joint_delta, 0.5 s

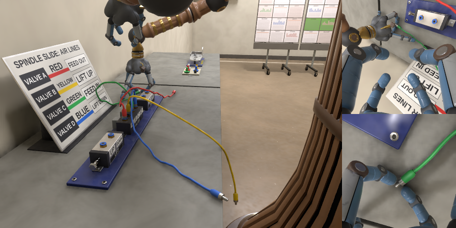R joints 50 59 -99 63 65 -70 37, 735 -414 4, 0 -1 -100, 96 -29 0, 20, tips 0 -20 163, 146 0 158, 0 20 162, -146 0 158. L joints 28 59 -81 100 66 -63 30, 694 -145 310, 18 -62 -77, -76 41 -51, 60, tips 0 40 179, 40 0 179, 0 -40 179, -40 0 179. Torso joints 555. Base. Camera 359 855 414, 15 -91 -38, -99 -16 0

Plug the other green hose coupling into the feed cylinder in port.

R500500500500500500501482t500510500i500500500m500491501r500500500 L500500500500500500500501t500501500i500500500m500500500r500500500 B500500500
